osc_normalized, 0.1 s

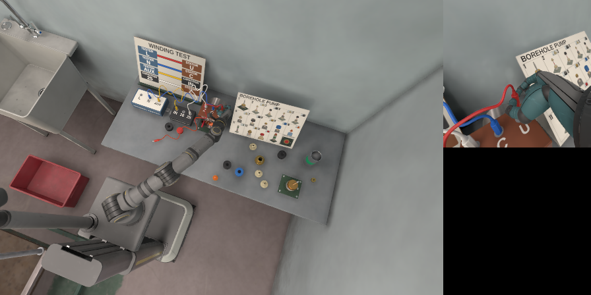R 731 -239 190, 65 56 -52, 67 -75 2, 3, tips 17 27 90, 16 48 91, 6 38 53. Base. Camera 127 -429 1416, 30 9 -95, 34 -94 2

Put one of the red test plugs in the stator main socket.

[-0.003, 0.002, -0.019, -0.008, 0.001, 0.000, 0.99, 0.000, 0.000, 0.000, 0.000, 0.000, 0.000, 0.000, 0.000, 0.000, 0.000, 0.000, 0.000]
